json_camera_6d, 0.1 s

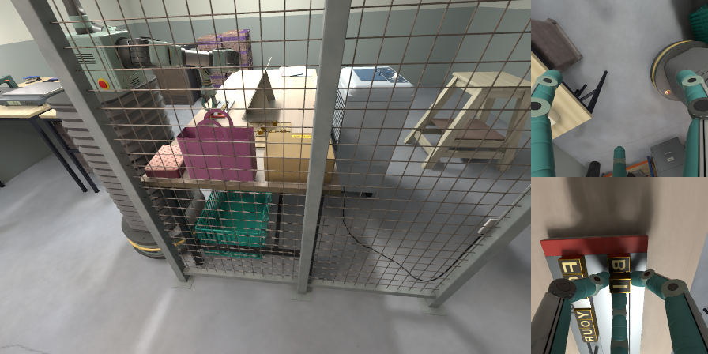R -341 -434 1416, 4 78 63, -77 -37 51, 19, tips 0 -20 146, 18 11 147, -9 5 145. L -1056 -712 1449, 4 78 63, 98 7 -16, 142, tips 0 82 147, 71 -41 147, -71 -41 147. Base. Camera 579, -5 -78 -63
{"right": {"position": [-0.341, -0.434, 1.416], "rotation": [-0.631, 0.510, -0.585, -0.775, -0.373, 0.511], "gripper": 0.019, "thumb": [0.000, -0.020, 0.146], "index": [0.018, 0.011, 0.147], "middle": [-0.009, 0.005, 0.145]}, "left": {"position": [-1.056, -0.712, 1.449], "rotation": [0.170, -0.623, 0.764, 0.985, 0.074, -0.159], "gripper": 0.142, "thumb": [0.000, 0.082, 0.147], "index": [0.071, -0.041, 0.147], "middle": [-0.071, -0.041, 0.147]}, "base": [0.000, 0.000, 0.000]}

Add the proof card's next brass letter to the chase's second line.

{"right": {"position": [-0.341, -0.429, 1.419], "rotation": [-0.631, 0.511, -0.584, -0.775, -0.372, 0.511], "gripper": 0.004, "thumb": [0.000, -0.003, 0.138], "index": [-0.001, -0.008, 0.134], "middle": [0.000, -0.001, 0.139]}, "left": {"position": [-1.056, -0.712, 1.449], "rotation": [0.170, -0.623, 0.764, 0.985, 0.074, -0.158], "gripper": 0.142, "thumb": [0.000, 0.082, 0.147], "index": [0.071, -0.041, 0.147], "middle": [-0.071, -0.041, 0.147]}, "base": [0.000, 0.000, 0.000]}
